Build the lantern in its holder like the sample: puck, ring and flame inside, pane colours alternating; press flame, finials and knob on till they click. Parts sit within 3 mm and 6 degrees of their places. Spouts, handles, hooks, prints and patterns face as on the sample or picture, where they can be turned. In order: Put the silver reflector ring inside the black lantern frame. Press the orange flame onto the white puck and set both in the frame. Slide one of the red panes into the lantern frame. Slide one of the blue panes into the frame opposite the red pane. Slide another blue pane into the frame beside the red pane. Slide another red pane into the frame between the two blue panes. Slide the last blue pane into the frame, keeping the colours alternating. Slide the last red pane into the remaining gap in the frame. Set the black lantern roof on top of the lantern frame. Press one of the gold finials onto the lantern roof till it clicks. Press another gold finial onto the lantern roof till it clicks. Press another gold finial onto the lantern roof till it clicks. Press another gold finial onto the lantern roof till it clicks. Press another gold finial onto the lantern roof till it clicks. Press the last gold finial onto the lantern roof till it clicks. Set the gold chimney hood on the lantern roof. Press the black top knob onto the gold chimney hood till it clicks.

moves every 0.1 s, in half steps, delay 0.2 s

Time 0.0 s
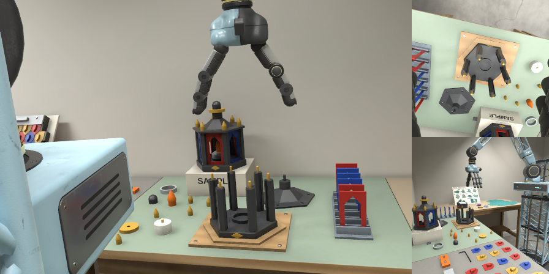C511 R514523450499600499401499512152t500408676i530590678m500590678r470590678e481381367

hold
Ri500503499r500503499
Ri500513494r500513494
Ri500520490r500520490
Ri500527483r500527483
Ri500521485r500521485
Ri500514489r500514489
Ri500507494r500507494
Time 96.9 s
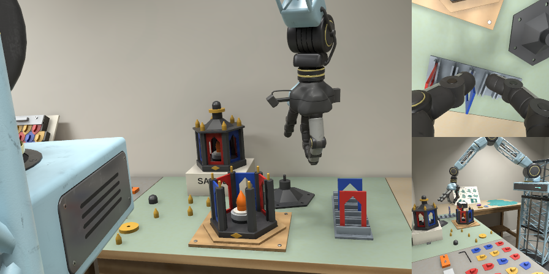C511 R558562479500599512504488599012t500481676i530624657m500517678r470622659e509417399

R559542496500524500500
R530542498501512498500
R511530500
R498514499
hold
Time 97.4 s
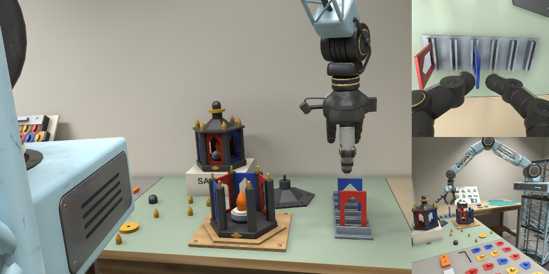C511 R576570478503599511528489595012t500481676i530624657m500517678r470622659e516427402

R500500500500500500500
hold
hold
R499508502
R499516502502500501500
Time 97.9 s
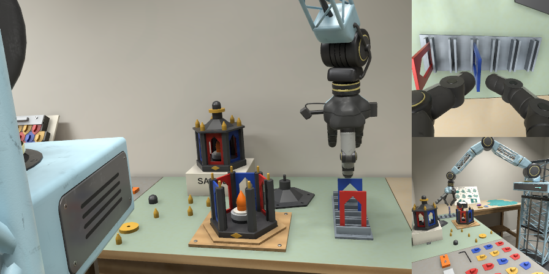C511 R576571477504599511528488595012t500481676i530624657m500517678r470622659e516427402

R499526502
R500530500t500501500m500499500
R500528500t500504500m500495500
R500518500
R500508500t500504500m500495500
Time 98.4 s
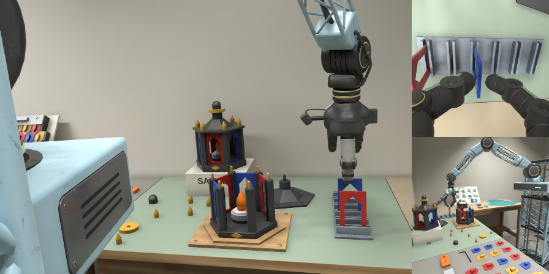C511 R575576478503599512528488595012t500481676i530624657m500517678r470622659e517430403

Rt500504500m500495500
Rt500504500m500495500
Rt500501499m500497498r500502498
Rt500505497i500496503m500490495r500499500
Rt500509495i500493506m500484492r500496504
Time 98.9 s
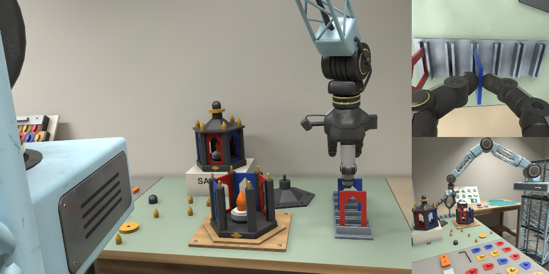C511 R576578478503599512528487595002t500486676i530624657m500511679r470622659e518432404

Rt500510496i500493506r500493505
R500494500t500510496i500492506m500484493r500493505
R500482500i500492506r500492506
R498466499500502500500i500492506r500492505
R496448499500504500500i500492505r500493505
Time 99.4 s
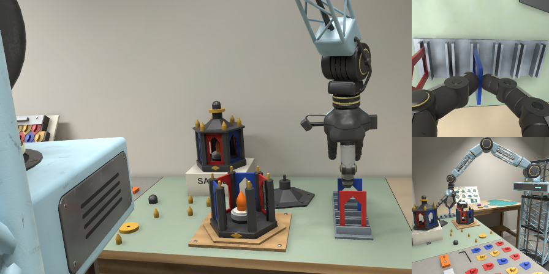C511 R576578478503599512528487595000t500487675i530616664m500510677r470614666e518432404

R489446496500512500500i500492505r500496502
R477458494500524500500r500496502
R466470494500536500500i500494503r500499500
R462474492500540500500r500496502
R462474492500540500500i500495502r500495502
